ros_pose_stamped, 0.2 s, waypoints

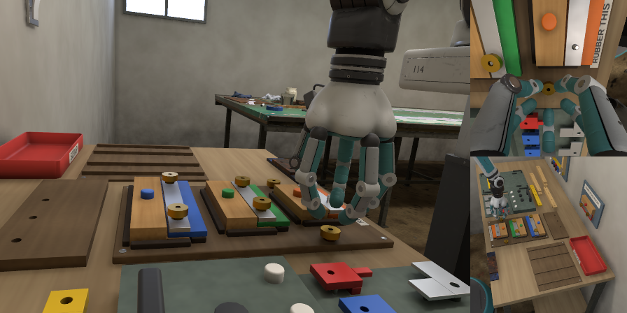R 444 177 49, 0 -1 -100, -60 80 -1, 37, tips 0 -27 147, 25 -8 147, 15 22 146, -16 22 147, -25 -8 147. Base. Camera 672 543 195, -24 -94 -23, -97 23 8
pose: {position: {x: 0.4435, y: 0.1770, z: 0.0487}, orientation: {x: 0.318, y: -0.948, z: 0.004, w: 0.001}}
gripper: {position: 0.0372}
thumb: {thumb_x: 0.0000, thumb_y: -0.0267, thumb_z: 0.1467}
index: {index_x: 0.0252, index_y: -0.0082, index_z: 0.1465}
middle: {middle_x: 0.0153, middle_y: 0.0215, middle_z: 0.1465}
ring: {ring_x: -0.0157, ring_y: 0.0215, ring_z: 0.1467}
little: {little_x: -0.0255, little_y: -0.0084, little_z: 0.1465}
base: {forward: 0.0000, left: 0.0000, turn_left: 0.000}

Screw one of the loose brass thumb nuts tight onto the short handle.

pose: {position: {x: 0.4440, y: 0.1770, z: 0.0318}, orientation: {x: 0.317, y: -0.948, z: 0.004, w: 0.001}}
gripper: {position: 0.0373}
thumb: {thumb_x: 0.0000, thumb_y: -0.0272, thumb_z: 0.1466}
index: {index_x: 0.0256, index_y: -0.0083, index_z: 0.1469}
middle: {middle_x: 0.0153, middle_y: 0.0216, middle_z: 0.1468}
ring: {ring_x: -0.0159, ring_y: 0.0212, ring_z: 0.1468}
little: {little_x: -0.0259, little_y: -0.0086, little_z: 0.1469}
base: {forward: -0.0001, left: 0.0001, turn_left: 0.000}
